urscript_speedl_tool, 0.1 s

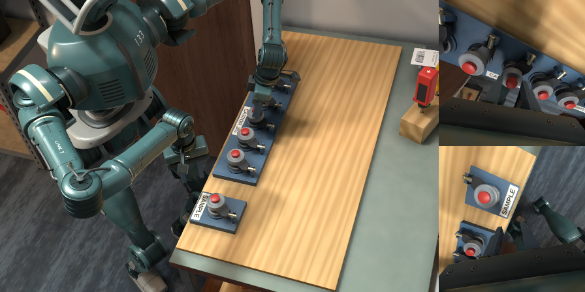R -234 1270 1002, 1 100 0, -97 1 -25, 37. L -51 1292 1250, -26 96 4, -15 0 -99, 37. Base. Camera 1390, -9 75 65, 99 12 0

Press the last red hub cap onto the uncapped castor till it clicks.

speedl(in_tool([0.000, 0.000, 0.000, 0.00, 0.00, 0.00]), a=5) # right
rq_move(170) # right
speedl(in_tool([0.000, -0.001, 0.000, -0.08, -0.03, 0.03]), a=5) # left
rq_move(255) # left
set_base([0.000, 0.000, 0.00])
